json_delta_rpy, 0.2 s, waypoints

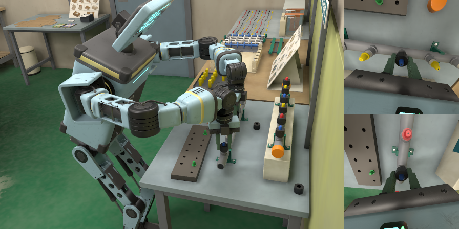R 562 -171 103, 1 0 -100, 95 33 1, 31. L 565 84 101, 0 0 -100, 9 100 0, 31. Base. Camera 773 -1207 855, -32 81 -49, 94 33 -8

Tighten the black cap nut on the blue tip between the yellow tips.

{"right": {"position": {"x": -1.0, "y": -1.1, "z": 0.0}, "rotation": {"roll": 0.0, "pitch": 0.0, "yaw": -4.9}, "grip": 0.19}, "left": {"position": {"x": -1.2, "y": 0.0, "z": 0.0}, "rotation": {"roll": 0.0, "pitch": 0.0, "yaw": -4.8}, "grip": 0.20}}
